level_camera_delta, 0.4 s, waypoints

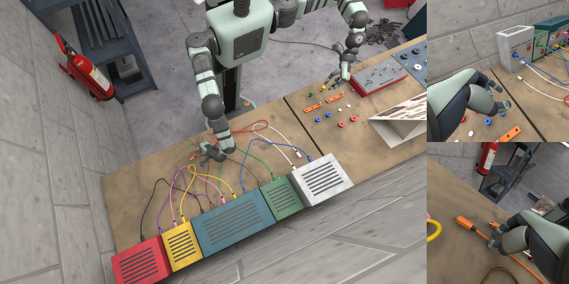R -152 1077 337, -33 94 -11, -42 -4 91, 3, tips 13 28 104, 13 51 105, 6 37 61, -8 34 53. L 483 841 584, -55 81 -20, -33 1 94, 12, tips 12 -22 104, 13 -57 105, 6 -36 62, -8 -34 55. Base. Camera 1092, -7 93 35, 100 8 0

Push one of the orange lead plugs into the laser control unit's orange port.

R492479496497497508507t500494500i500506500m500500502r500500501 L500500500500500500501t500500500i500500500m500500500r500500500 B500500500
